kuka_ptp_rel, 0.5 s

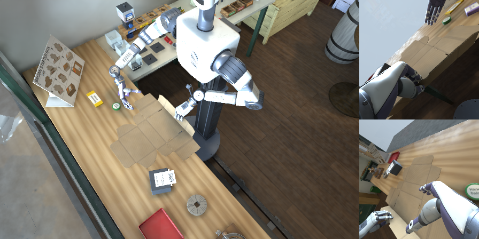R joints 0 44 -19 87 104 -68 9, 382 -211 939, -51 80 -32, 82 33 -47, 96, tips 15 -12 123, 21 104 125, 4 106 125, -13 107 122, -28 103 103. L joints -33 18 -51 115 127 52 -121, 208 19 854, 14 -2 -99, -97 18 -14, 0, tips 16 -39 124, 22 -54 126, 4 -52 123, -13 -48 121, -27 -49 109. Torso joints 883. Base. Camera 759 661 2244, -33 -39 -86, -77 63 2

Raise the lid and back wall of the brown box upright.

R: PTP_REL {A1 6.39, A2 -7.85, A3 1.62, A4 -24.04, A5 16.43, A6 -13.26, A7 10.57}
R: GRIP(95.5)
L: PTP_REL {A1 -0.04, A2 -0.02, A3 -0.02, A4 -0.01, A5 -0.11, A6 0.00, A7 0.04}
L: GRIP(0.3)
L: SET_index({index_x 0.0, index_y 1.0, index_z -0.4})
L: SET_ring({ring_x 0.8, ring_y 2.0, ring_z -0.6})
